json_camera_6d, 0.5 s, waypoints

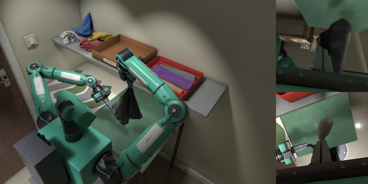R -44 -38 1186, 10 65 75, 70 49 -51, 2. L -176 95 1361, 63 77 -9, 68 -49 54, 2. Base. Camera 1960, 3 -75 -66
{"right": {"position": [-0.044, -0.038, 1.186], "rotation": [0.704, -0.581, 0.408, 0.703, 0.491, -0.514], "gripper": 0.002}, "left": {"position": [-0.176, 0.095, 1.361], "rotation": [-0.375, 0.398, 0.837, 0.684, -0.491, 0.540], "gripper": 0.002}, "base": [0.000, 0.000, 0.000]}

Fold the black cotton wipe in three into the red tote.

{"right": {"position": [-0.029, -0.020, 1.179], "rotation": [0.679, -0.605, 0.417, 0.728, 0.476, -0.494], "gripper": 0.000}, "left": {"position": [-0.194, 0.056, 1.354], "rotation": [-0.512, 0.221, 0.830, 0.647, -0.536, 0.542], "gripper": 0.000}, "base": [0.000, 0.000, 0.000]}
